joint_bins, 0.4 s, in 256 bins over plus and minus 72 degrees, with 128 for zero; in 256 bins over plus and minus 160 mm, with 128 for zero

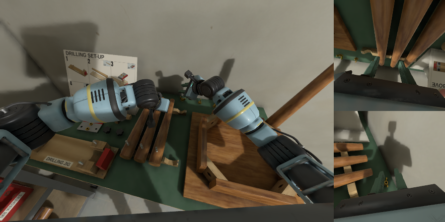R joints 80 22 -43 80 42 -51 144, 733 -113 111, 70 43 -57, 71 -45 54, 28. L joints 107 20 -85 97 51 -75 59, 592 12 105, 49 -18 -85, 34 94 0, 52. Torso joints 360. Base. Camera 209 -4 519, 66 -3 -75, -5 -100 0

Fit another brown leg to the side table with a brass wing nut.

125 109 154 114 110 96 150 64 129 130 127 124 135 125 128 122 128 128 128 128
